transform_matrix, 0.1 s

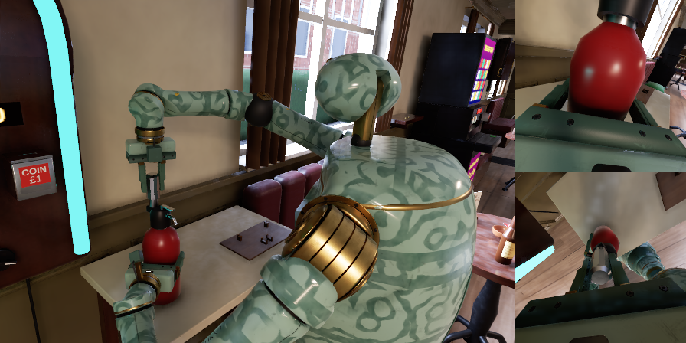R 537 8 322, 0 -2 -100, -62 -79 1, 32. L 514 7 124, 37 -93 1, -93 -37 0, 93. Base. Camera 3 649 647, 35 -88 -32, -92 -38 6
right matrix: 0.788 -0.616 0.005 0.537 -0.616 -0.788 -0.016 0.008 0.014 0.009 -1.000 0.322; gripper: 0.032
left matrix: -0.005 -0.930 0.367 0.514 0.005 -0.367 -0.930 0.007 1.000 -0.003 0.007 0.124; gripper: 0.093
base: 0.000 0.000 0.000

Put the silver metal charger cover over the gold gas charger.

right matrix: 0.788 -0.616 0.005 0.536 -0.616 -0.788 -0.016 0.008 0.014 0.009 -1.000 0.314; gripper: 0.024
left matrix: -0.007 -0.930 0.367 0.514 0.003 -0.367 -0.930 0.007 1.000 -0.005 0.005 0.122; gripper: 0.083
